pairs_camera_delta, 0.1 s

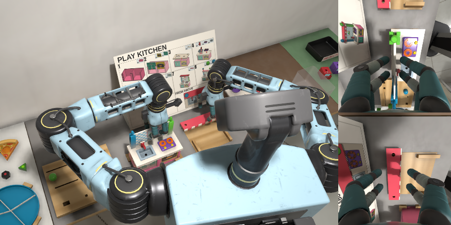R 156 -7 1320, -7 60 80, 44 73 -51, 51, tips 19 -34 131, 19 34 131, -19 34 131, -19 -34 131. L -51 57 1162, -8 58 81, 44 75 -49, 20, tips 19 18 131, 19 -18 131, -19 -18 131, -19 18 131. Base. Camera 1109, 7 -60 -80

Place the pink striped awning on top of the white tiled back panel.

R: position x=-12 y=+12 z=+9 grip=+1 thumb thumb_x=+0 thumb_y=+0 thumb_z=+0 index index_x=+0 index_y=+0 index_z=+0 middle middle_x=+0 middle_y=+0 middle_z=+0 ring ring_x=+0 ring_y=-1 ring_z=+0 | L: position x=-6 y=-19 z=-31 rotation rx=+0.3 ry=-2.7 rz=-3.6 grip=+3 thumb thumb_x=+0 thumb_y=+4 thumb_z=+0 index index_x=+0 index_y=-4 index_z=+0 middle middle_x=+0 middle_y=-3 middle_z=+0 ring ring_x=+0 ring_y=+4 ring_z=+0 | base forward=+0 left=+0 turn_left=+0.0
